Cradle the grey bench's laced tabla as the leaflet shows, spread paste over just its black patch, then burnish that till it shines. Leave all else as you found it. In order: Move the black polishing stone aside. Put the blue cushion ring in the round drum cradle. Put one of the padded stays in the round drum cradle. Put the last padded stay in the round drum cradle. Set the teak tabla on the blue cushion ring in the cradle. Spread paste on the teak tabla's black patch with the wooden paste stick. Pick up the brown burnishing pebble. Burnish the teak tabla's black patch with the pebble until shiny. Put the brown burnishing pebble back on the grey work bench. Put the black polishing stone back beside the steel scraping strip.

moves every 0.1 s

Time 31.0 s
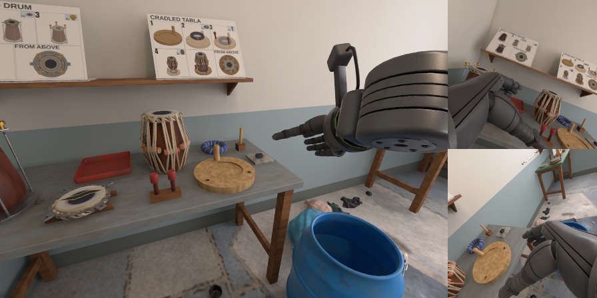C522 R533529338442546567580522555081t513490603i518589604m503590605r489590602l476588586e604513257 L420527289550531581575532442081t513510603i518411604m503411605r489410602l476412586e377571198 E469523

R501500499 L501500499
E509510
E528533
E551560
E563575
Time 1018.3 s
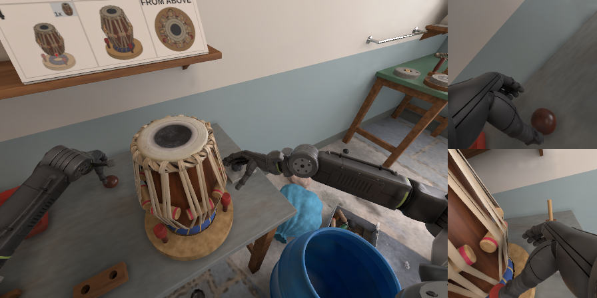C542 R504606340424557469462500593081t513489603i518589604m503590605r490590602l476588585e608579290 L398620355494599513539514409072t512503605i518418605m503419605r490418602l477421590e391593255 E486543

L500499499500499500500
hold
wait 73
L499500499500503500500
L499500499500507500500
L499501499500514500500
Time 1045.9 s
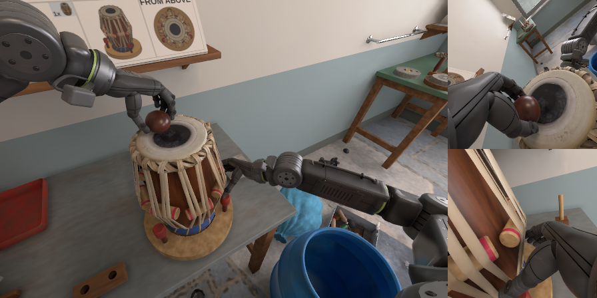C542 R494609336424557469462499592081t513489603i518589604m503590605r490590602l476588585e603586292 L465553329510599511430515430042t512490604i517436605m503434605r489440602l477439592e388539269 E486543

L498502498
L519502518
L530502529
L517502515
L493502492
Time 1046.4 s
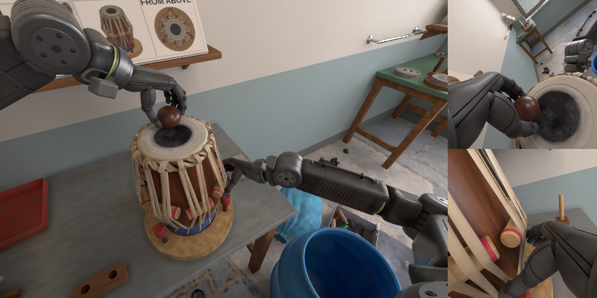C542 R494609336424557469462500593081t513489603i518589604m503590605r490590602l476588585e603586292 L471553334510599510430514430042t512490604i517436605m503434605r489440602l477439592e392538274 E486543

L476502475
L472502472
L490501490
L513501512
L523502522499500501500
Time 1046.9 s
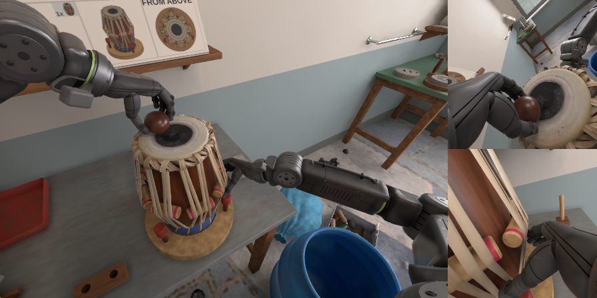C542 R494609336424557469462499593081t513489603i518589604m503590605r490590602l476588585e603586293 L466553330510599511430515430042t512490604i517436605m503434605r489440602l477439592e389540270 E486543

L519502518
L500502498
L481502480
L481502481
L494502494
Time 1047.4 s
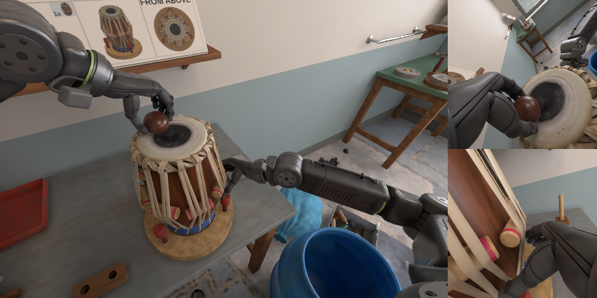C542 R494609336424557469462499592081t513489603i518589604m503590605r490590602l476588585e603586293 L466553329510599511430514430042t511490604i517436605m503434605r489440602l477439592e388540269 E486543

R499499499 L504502504
L506502505t503465491
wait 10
Lt504465491m501510498
hold
hold
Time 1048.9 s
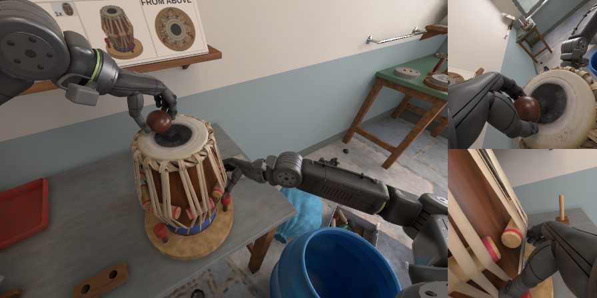C542 R494609336424557469462499592081t513489603i518589604m503590605r490590602l476588585e603586293 L467553331509599510430514430042t512490605i517436605m503434605r489440602l477439592e389540271 E486543

hold
hold
L505502504
L518502516
L524502521500500499500
L509502506
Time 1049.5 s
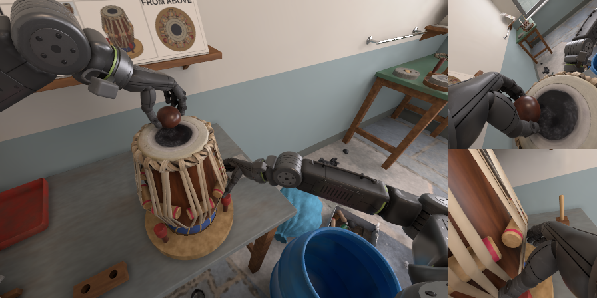C542 R494609336424557469462499593081t513489603i518589604m503590605r490590602l476588585e603586293 L472553335510599510430514430042t513490605i517436605m503435605r490440602l477439592e393539275 E486543

L487502485
L471502471
L474502474
L497501497
L519502518
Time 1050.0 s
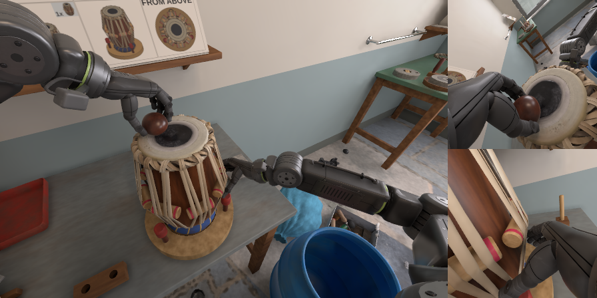C542 R494609336424557469462499593081t513489603i518589604m503590605r490590602l476588585e603586293 L466553330511599510430515430042t513490605i517436605m503434605r489440602l477439592e388541269 E486543

L526502524
L516502515
L493501491
L477502476
L479502479
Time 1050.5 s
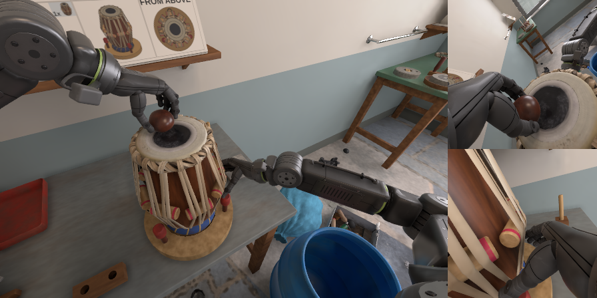C542 R494609336424557469462499592081t513489603i518589604m503590605r490590602l476588585e603586292 L467553330510599510430515430042t514490605i517436605m503434605r489440602l477439592e390541271 E486543

L494501494t501466490
L516501516
L526502525
L515502514
L495502493
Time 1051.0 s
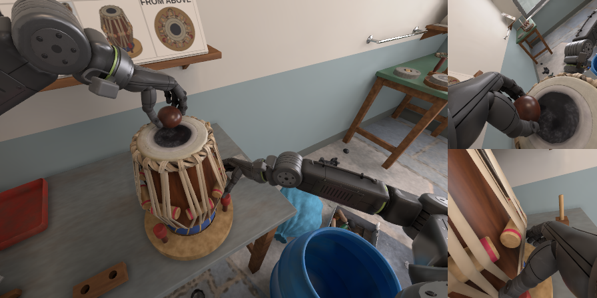C542 R494609336424557469462500593081t513489603i518589604m503590605r490590602l476588585e603586292 L471553334510599510430514430042t513490605i517436605m503434605r489440602l477439592e393541275 E486543

L473502473
L469502469
L489502489t500467491i499521494m500511497
L514502514
L531502529
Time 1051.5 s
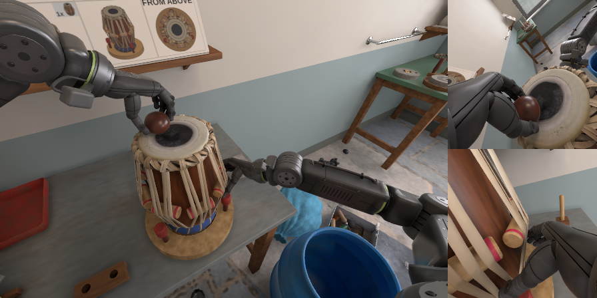C542 R494609336424557469462499593081t513489603i518589604m503590605r490590602l476588585e603586293 L468553331511599510430515430042t513490604i517436605m503434605r489440602l477439592e389542271 E486543

L527502526
L503502501
L480502479
L473502473
L482502483
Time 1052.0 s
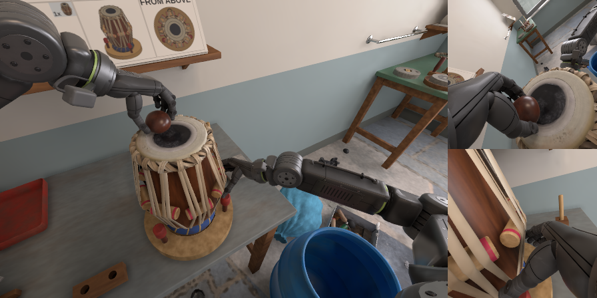C542 R494609336424557469462499592081t513489603i518589604m503590605r490590602l476588585e603586292 L467553330510599510430515430042t512490604i517436605m503434605r489440602l477439592e389543271 E486543

L507501506
L524502522
L522502520
L506502505
L482501481
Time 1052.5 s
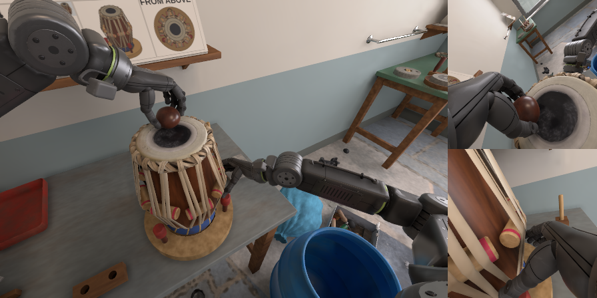C542 R494609336424557469462500592081t513489603i518589604m503590605r490590602l476588585e602586292 L471553334510599510430514430042t512490604i517436605m503434605r489440602l477439592e393542275 E486543

L472502471
L483502483
L505502505
L528502527
L532502531
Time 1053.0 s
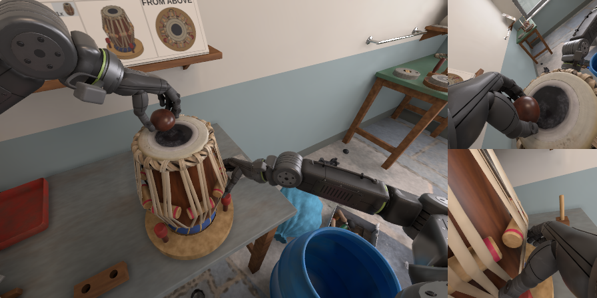C542 R494609336424557469462499593081t513489603i518589604m503590605r490590602l476588585e603586293 L470553334510599510430514430042t511490604i517436605m503434605r489440602l477439592e391543274 E486543

L511502510
L488502486
L481502480
Lt503465491i500520495m501510498
hold
